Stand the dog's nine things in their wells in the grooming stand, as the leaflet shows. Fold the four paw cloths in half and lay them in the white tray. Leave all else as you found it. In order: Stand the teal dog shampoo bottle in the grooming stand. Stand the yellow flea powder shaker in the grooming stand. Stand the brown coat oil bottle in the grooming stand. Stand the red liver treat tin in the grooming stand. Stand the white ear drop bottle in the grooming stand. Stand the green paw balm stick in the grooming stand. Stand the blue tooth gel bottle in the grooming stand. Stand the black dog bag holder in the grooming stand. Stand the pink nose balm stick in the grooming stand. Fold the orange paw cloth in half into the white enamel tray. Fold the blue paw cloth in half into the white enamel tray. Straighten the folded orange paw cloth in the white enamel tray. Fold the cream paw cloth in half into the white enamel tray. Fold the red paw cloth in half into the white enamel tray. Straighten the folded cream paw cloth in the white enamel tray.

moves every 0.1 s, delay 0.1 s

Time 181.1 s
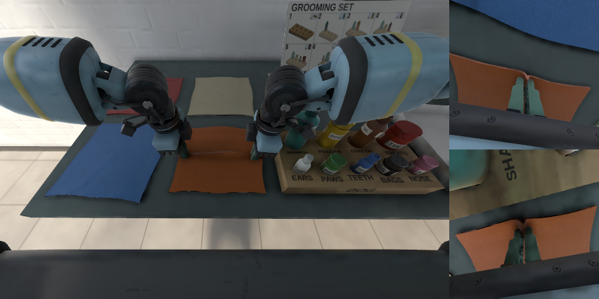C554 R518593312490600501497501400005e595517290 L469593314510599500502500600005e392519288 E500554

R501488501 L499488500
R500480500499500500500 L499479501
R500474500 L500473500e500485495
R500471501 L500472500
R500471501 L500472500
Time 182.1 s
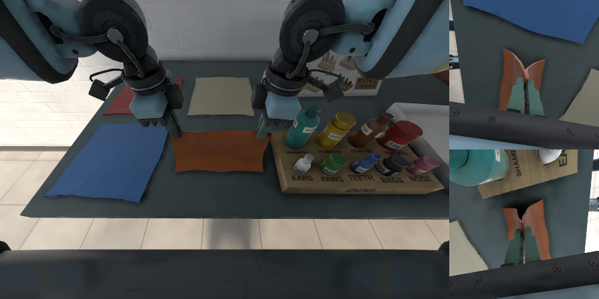C554 R518566313490600500498500400005e596505285 L468567314510599500502500600005e392507283 E500554

R500473507 L500473505e505487497
R500475511 L500475511
R501478516 L500478516
R501481521 L500481520
R501484523 L500483522
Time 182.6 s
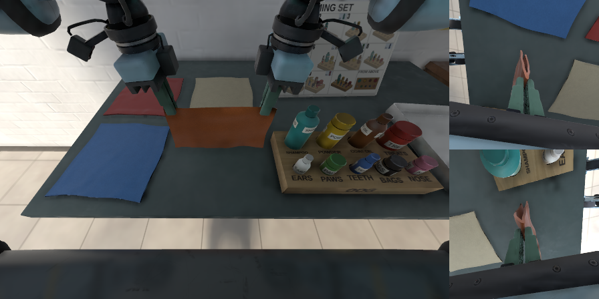C554 R519553321490600500498500400005e593502285 L468554321510599500503500600005e395503283 E500554

R501487525 L500486524
R502489526500500500500e487498504 L500489525
R503491527e487498504 L501491526
R504492527500499500500 L502492527500499501500
R504494528 L503493527
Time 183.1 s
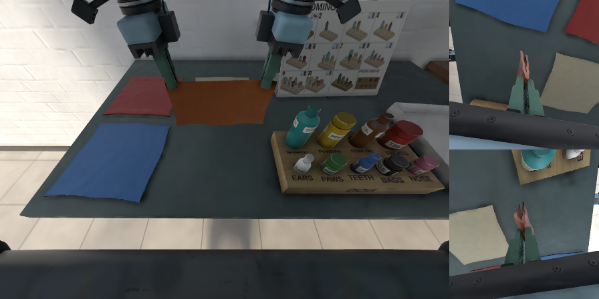C554 R520547335490599500498499400005e586501288 L469547335510599499502500600005e404502287 E500554

R504496528 L503495527
R505497525500499500500 L503496525501498500500e520499507
R505498522 L503498522
R504499517501499499500 L502498517
R503500513 L501500513
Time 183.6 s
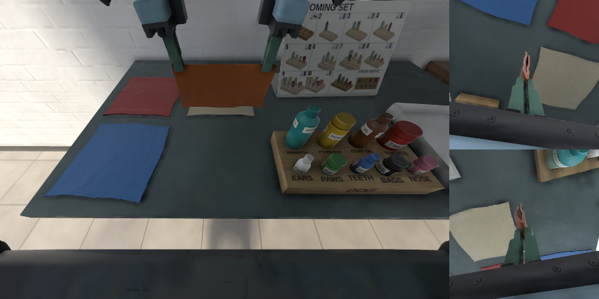C554 R521545348490599499500499400005e578504291 L471545347510599500500500600005e414503291 E500554

L500500507
R501500502 L499500502500499501500
hold
hold
L499501499500500500500
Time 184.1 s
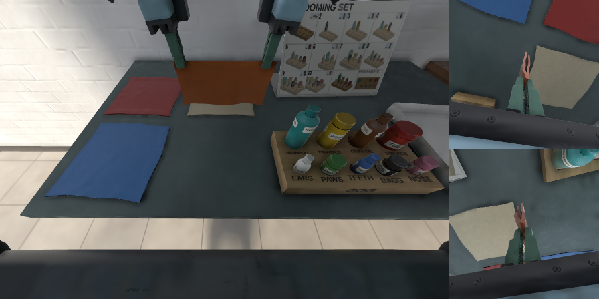C554 R522545350490600500500500400005e577504292 L472545349510600500500500600005e416504292 E500554

hold
L499500500
hold
hold
hold
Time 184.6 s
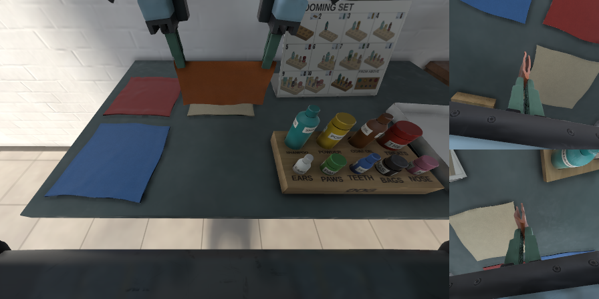C554 R522545350490600500500500400005e577504292 L472545349510599500500500600005e416504292 E500554

hold
hold
hold
hold
hold
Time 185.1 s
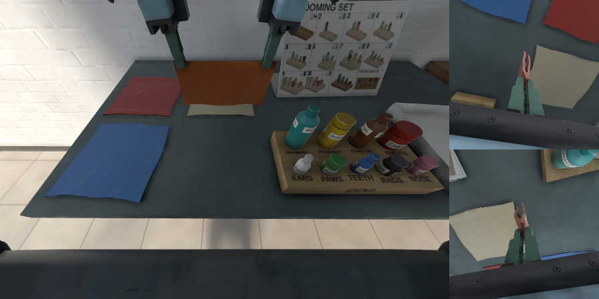C554 R522545350490600500500500400005e577504292 L472545349510599500500500600005e416504292 E500554

hold
hold
hold
hold
hold
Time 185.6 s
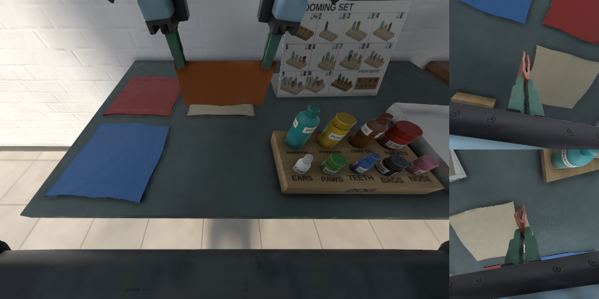C554 R522545350490600500500500400005e577504292 L472545349510599500500500600005e416504292 E500554

hold
hold
hold
hold
hold
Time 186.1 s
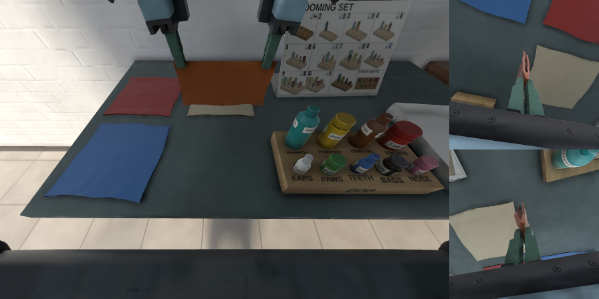C554 R522545350490600500500500400005e577504292 L472545349510599500500500600005e416504292 E500554

hold
B500499500
B500496500
B500494499
B500492499
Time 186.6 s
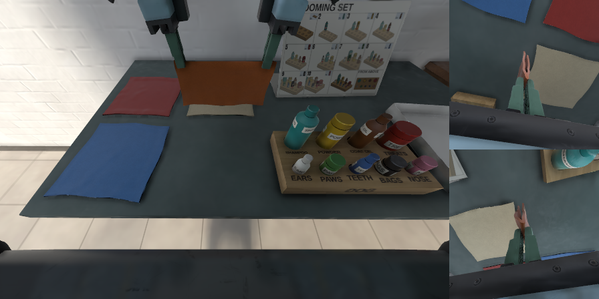C554 R522545350490600500500500400005e577504292 L472545349510599500500500600005e416504292 E500554

B501490499
B501488499
B500487499
B500485499
B501483498
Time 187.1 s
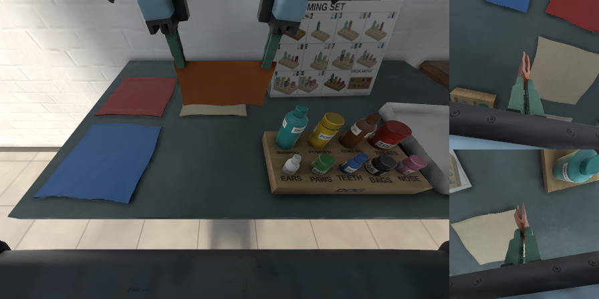C554 R522545350490600500500500400005e577504292 L472545349510599500500500600005e416504292 E500554

B501481498
B501479498
B501477498
B500475498
B500474498
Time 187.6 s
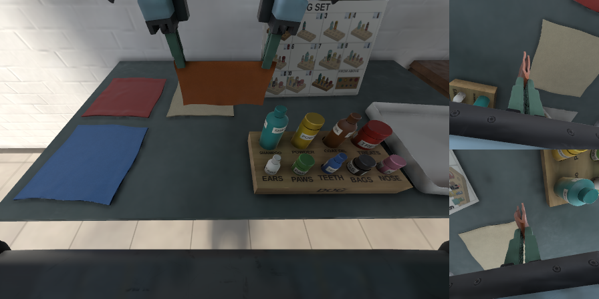C554 R522545350490600500500500400005e577504292 L472545349510599500500500600005e416504292 E500554

B501473497
B501471497
B501470497
B501469497
B501467497
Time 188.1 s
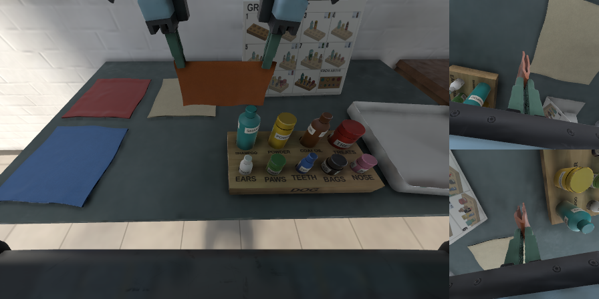C554 R522545350490600500500500400005e577504292 L472545349510599500500500600005e416504292 E500554

B501466497
B501465497
B501464497
B501463497
B502462497
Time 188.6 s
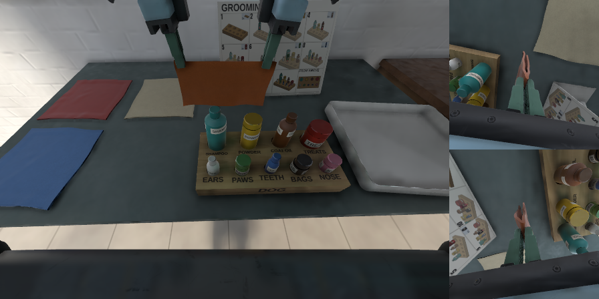C554 R522545350490600500500500400005e577504292 L472545349510599500500500600005e416504292 E500554

B502462496
B501462496
B501461496
R501500499500500500500 B501460497
R501500499 B501460497
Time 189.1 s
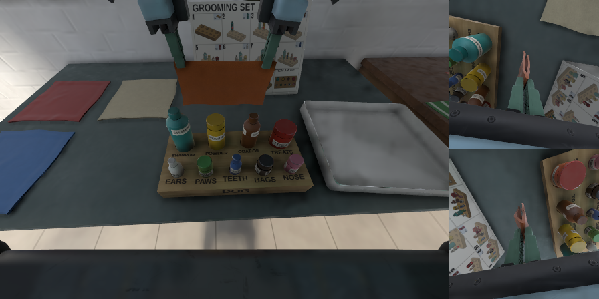C554 R522545350490600500501500400005e577504292 L472545349510599500500500600005e416504292 E500554

B501460496
B501460496
B501459496
R501500500 B501460497
B502460497
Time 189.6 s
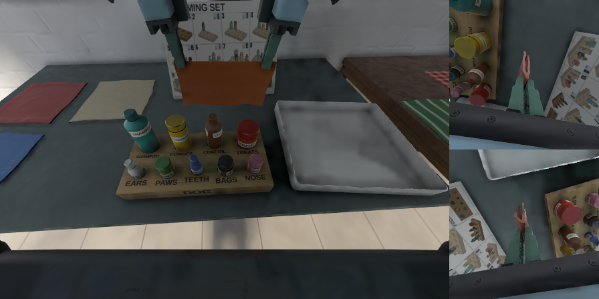C554 R522545350490599500501500400005e577504292 L472545349510599500500500600005e416504292 E500554

B502460496
B501461496
B501462496
B501462497
B501463497
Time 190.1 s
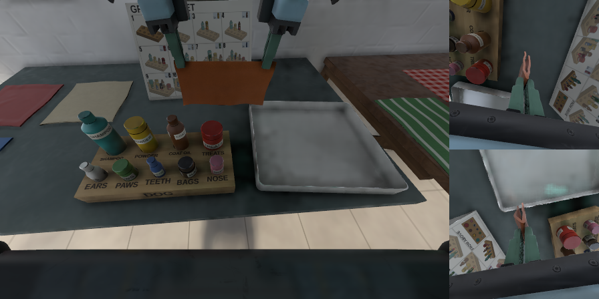C554 R522545350490599500501500400005e577504292 L472545349510599500500500600005e416504292 E500554

B501464497
B501464497
B501465497
B501467497
B501468497
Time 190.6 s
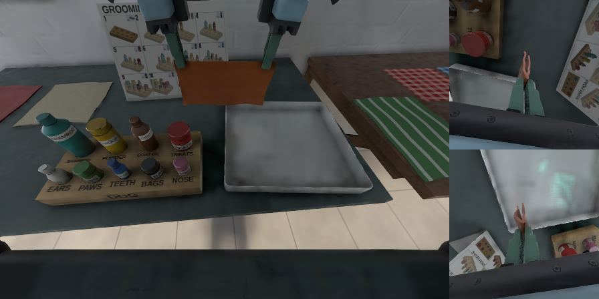C554 R522545350490599500501500400005e576504292 L472545349510599500500500600005e416504292 E500554

B501469497
B501470497
B501472497
B501473498
B501475498
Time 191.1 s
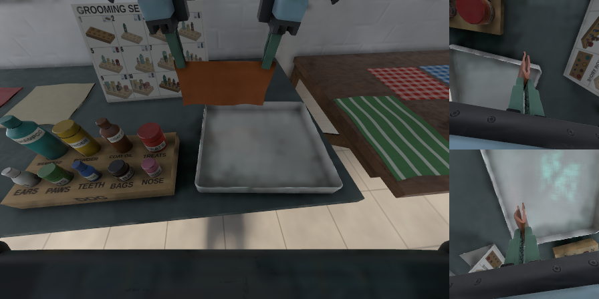C554 R522545350490599500501500400005e577504292 L472545349510599500500500600005e416504292 E500554

B501477498
B501478498
B500480498
B500482498
B501483498
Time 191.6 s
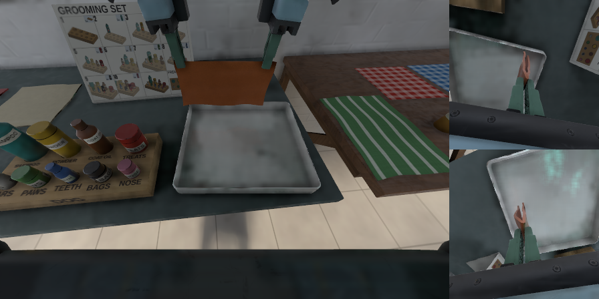C554 R522545350490599500501500400005e576504292 L472545349510599500500500600005e416504292 E500554

B501485499
B500487499
B500489499
B500491499
B500494499
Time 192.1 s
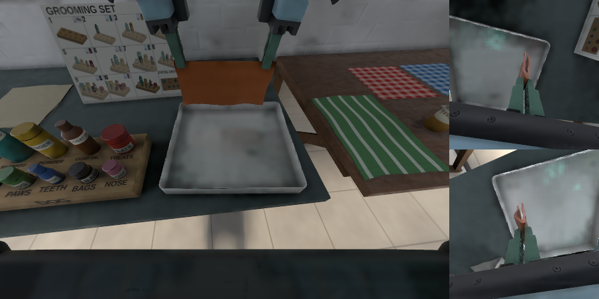C554 R522545350490599500501500400005e577504292 L472545349510599500500500600005e416504292 E500554

B500496500
B501497500
hold
hold
hold
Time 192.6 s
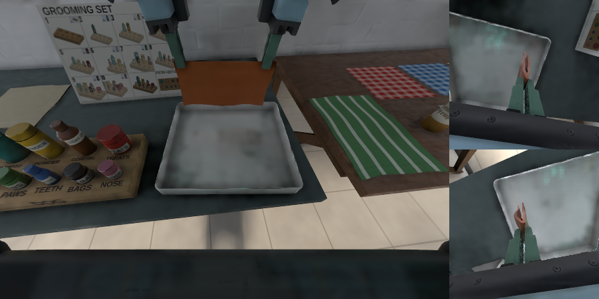C554 R522545350490599500501500400005e577504292 L472545349510599500500500600005e416504292 E500554

hold
hold
hold
R500500500 L500500500
hold
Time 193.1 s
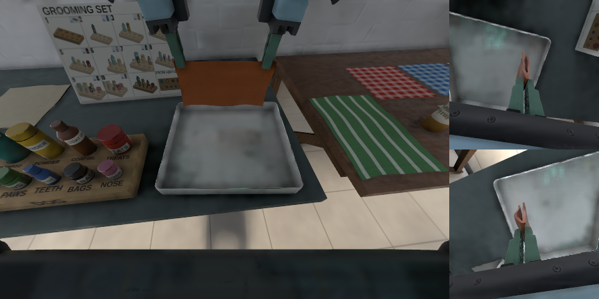C554 R522545350490599500501500400005e577504292 L472545350510599500500500600005e416504292 E500554

hold
hold
hold
hold
hold
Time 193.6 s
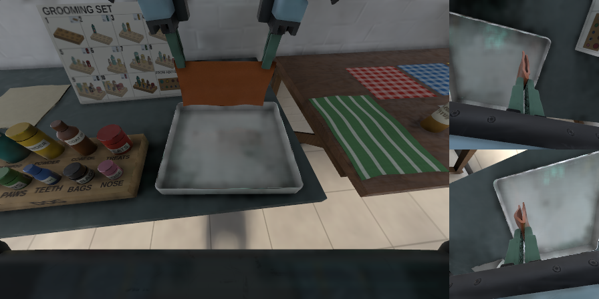C554 R522545350490600500501500400005e577504292 L472545349510599500500500600005e416504292 E500554

hold
hold
hold
hold
hold
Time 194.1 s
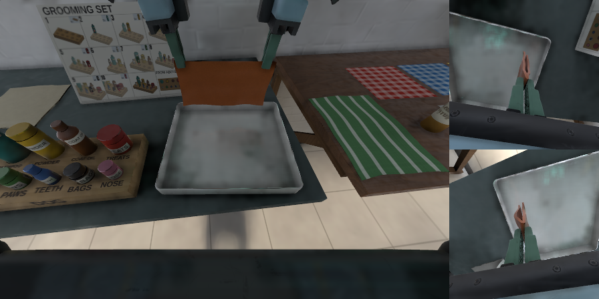C554 R522545349490600500501500400005e577504292 L472545349510599500500500600005e416504292 E500554

hold
hold
hold
hold
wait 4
R502501504 L501501504
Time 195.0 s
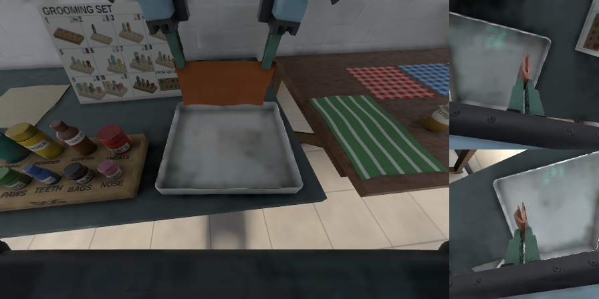C554 R522545350490600500501500400005e577504292 L472545349510599500500500600005e416504292 E500554

R503502508 L502503508
R504505513 L503505513
R505508516 L504507516
R506511516 L504510516
R506513514 L504513514
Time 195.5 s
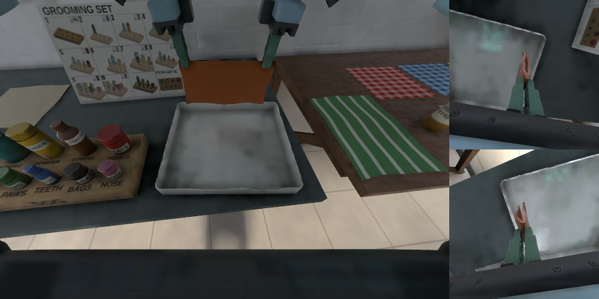C554 R524549356490599499501500400005e573508294 L474548356510599499500501600005e423507295 E500554

R504515508501501500500 L502516509
R502518503502501500500 L500519504502500501500
R501519500503500500500 L500520501504500501500
R501519498505500500500 L499519498506500500500
R501518494507500499500 L499518495507500500500
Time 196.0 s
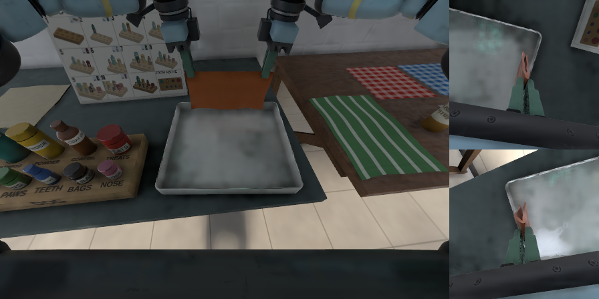C554 R525558358490599504500504400005e577511295 L475558358510599505500495600005e421511296 E500554

R500515490509500499500 L499515491508500500500
R501512487510500500500 L499512487510500500500
R501509486510501500500 L499510485511500500500
R500508485510501500500 L500509485510500500500
R500508484511500500500e520492489 L499508485510500500500e482491490
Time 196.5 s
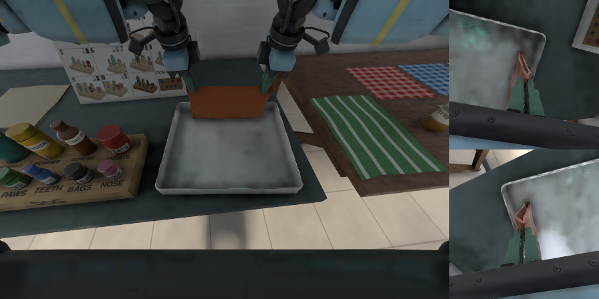C554 R525565352490597522500522402005e589510291 L475565352510597522499478598005e408509292 E500554

R500508484511500500500 L499508484511500501500
R500507484510500500500 L500507483511501500500
R500507485509500500500 L500508485509501500500
R500507487508500500500 L500507488508500500500
R500506491507500500500 L500506490507500500500
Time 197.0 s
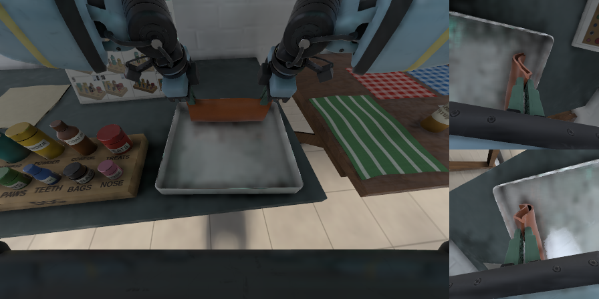C554 R525569344490592539500539408005e597508286 L475569344510592539500461592005e401506288 E500554

R500504493505500500500 L500504493505500500500
L500502496
hold
hold
R500500500
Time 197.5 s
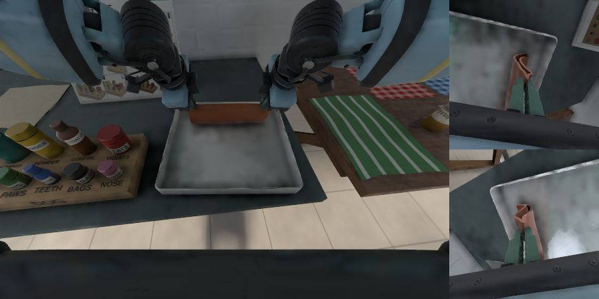C554 R525570342490590543500543410005e598508285 L475570342510590543500457590005e400506287 E500554

hold
R500501499 L500500500501500500500
R500503497502500500500 L500502498503500500500
R501505495505500500500 L499505495505500500500
R501507492507500500500 L499508491507500501500
R500510489508500500500 L500510488508500501500
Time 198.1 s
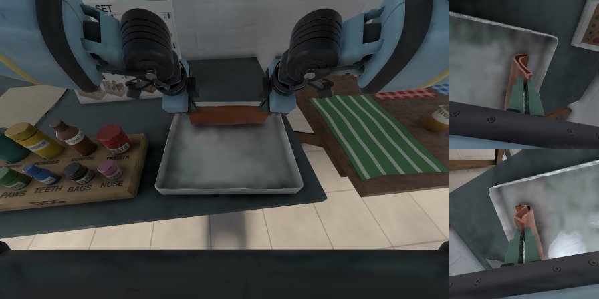C554 R525572340490587548500549413005e600508284 L475572340510587549500451587005e399506286 E500554

R500512487509500500500 L500511487509500500500
R500512488509500500500 L499512488509500500500
R500512488508500499500e501503501 L499512489508500500500e501502501
R500513489508500499500e500504502 L500512489508499500500
R500513489508500500500e500507503 L501512489508500500500
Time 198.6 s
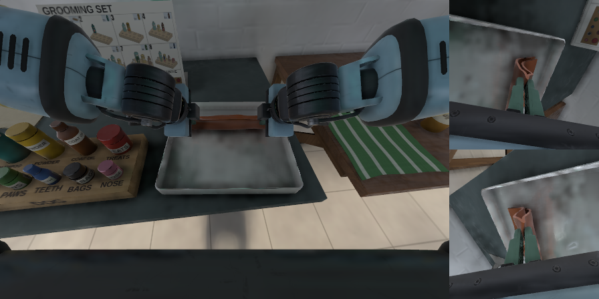C554 R525579333490578561500562421005e601510284 L474579333510578562500438578005e398507287 E500554

R500513489508500500500 L500514489507500500500
R500513489507500500500 L500513489507500500500
R500514488506500500500 L500513488506500500500
R500512488505500500500 L500512488505500501500
R500510489504500500500 L500510489504500501500
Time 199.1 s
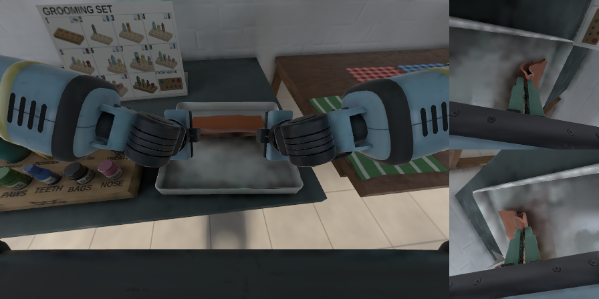C554 R524586327490570570500571429005e601517287 L474586327510570571500429570005e399513290 E500554

R500507491 L500507491
R500504493 L500504493
L500502496
hold
hold
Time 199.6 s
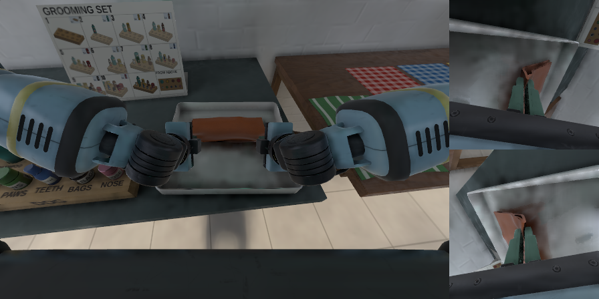C554 R525588324490569572500572430005e601519288 L474588324510569572500428569005e400515291 E500554

hold
hold
R500500500500500500514 L500500500500500500514
hold
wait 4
R500499496 L500499497
